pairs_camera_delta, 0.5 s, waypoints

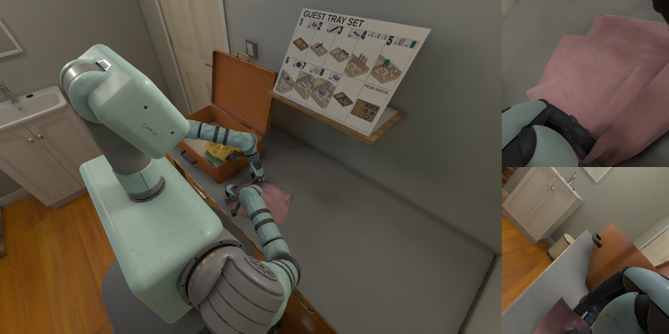R -86 134 1009, -11 51 85, -61 -71 35, 12, tips 13 27 104, 18 52 105, 3 52 105. L 21 57 1074, -11 53 84, -69 -65 32, 12, tips 12 -27 105, 18 -52 105, 4 -52 105. Base. Camera 836, -7 -69 -72

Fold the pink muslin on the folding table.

R: position x=+0 y=+0 z=+0 rotation rx=-0.5 ry=+0.1 rz=-0.1 grip=+9 thumb thumb_x=+0 thumb_y=-5 thumb_z=+0 index index_x=+0 index_y=+5 index_z=+0 middle middle_x=+0 middle_y=+6 middle_z=+0 | L: position x=+0 y=+0 z=+0 rotation rx=-0.1 ry=+0.2 rz=-0.2 grip=+8 thumb thumb_x=+1 thumb_y=+4 thumb_z=+0 index index_x=+0 index_y=-5 index_z=+0 middle middle_x=+0 middle_y=-5 middle_z=+0 | base forward=+0 left=+0 turn_left=+0.0
